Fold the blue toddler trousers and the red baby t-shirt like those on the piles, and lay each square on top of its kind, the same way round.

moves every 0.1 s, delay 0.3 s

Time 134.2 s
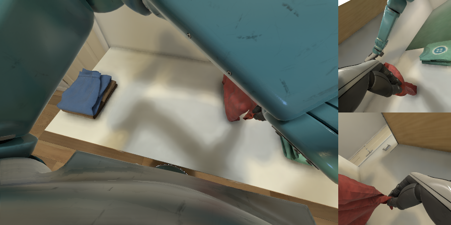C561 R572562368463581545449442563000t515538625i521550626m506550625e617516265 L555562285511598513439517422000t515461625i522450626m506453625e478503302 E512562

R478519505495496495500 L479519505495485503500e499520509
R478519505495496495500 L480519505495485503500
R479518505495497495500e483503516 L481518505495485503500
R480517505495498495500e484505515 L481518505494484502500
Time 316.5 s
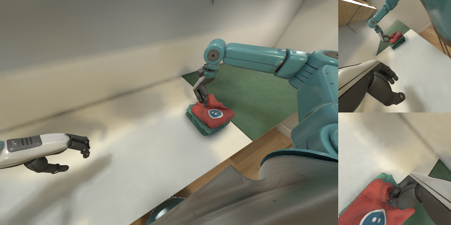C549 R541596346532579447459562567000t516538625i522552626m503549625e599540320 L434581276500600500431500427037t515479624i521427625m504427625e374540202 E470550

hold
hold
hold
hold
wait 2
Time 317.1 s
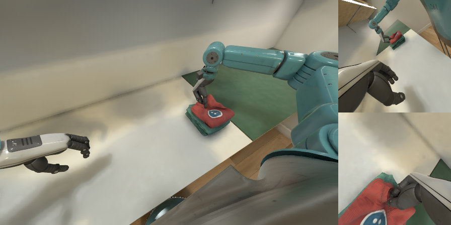C549 R541597346532579447459562567000t515538625i522552626m503549625e599540321 L434581276500600500431500427037t515479624i521427625m504427625e374540202 E470550

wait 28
R499501499505500503500t504535483i497476488m502492495
R498501498511500506500t501516493i499494497m501507500
R498500499513499508500t500484500i500525502m500526502
R499499500513499508500t500468500i499534500m500535501
R499499501513500508500t500460499i499536498m501529500
R499499501512500508500t500475499i499526496m501519499
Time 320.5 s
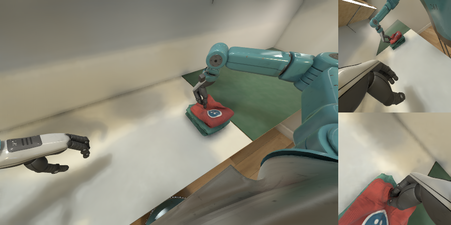C549 R540598346527585456456552573000t515539625i522554627m504554625e602540318 L434581276500600500431500427037t515479624i521427625m504427625e374540202 E470550

R499499501509500506500t500490499i499517496m501515498
R499500502507500504500t500499500i500510497m500509499
R499500502505500503500m500504499
R499500502504500503500i500501500m500498501
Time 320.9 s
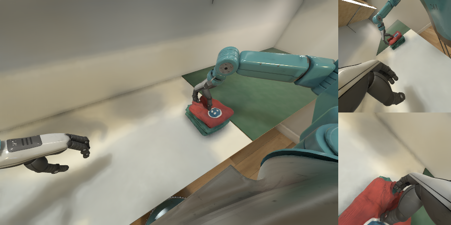C549 R539598347517594472450533580073t515502624i521593625m504588626e609539312 L434581276500600500431500427037t515479624i521427625m504427625e374540202 E470550

R499500502504500503500i500494502m500497501
R499500502504500502500i501492503
R499500502503500501500
R498500502502500501500
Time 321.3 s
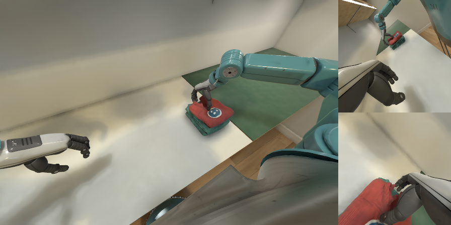C549 R538598348513597479449524582079t515502625i520599623m504593625e611539309 L434581276500600500431500427037t515479624i521427625m504427625e374540202 E470550

R498500503502500502500
R499500503502500502500
R499500502502500501500
R498500502502500501500
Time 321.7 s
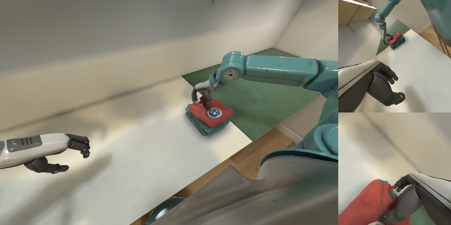C549 R538598349511598483449520583074t515502625i521592626m504592626e612539308 L434581276500600500431500427037t515479624i521427625m504427625e374540202 E470550

R498500502502500501500
R499500502
R499500503501500501500
R499500503502500501500
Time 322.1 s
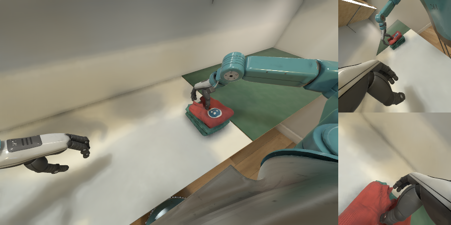C549 R537598351509599486448516584074t515502625i521592626m504592626e612539308 L434581276500600500431500427037t515479624i521427625m504427625e374540202 E470550

R499500503
R498500502501500501500
R498500503501500501500
R498500502
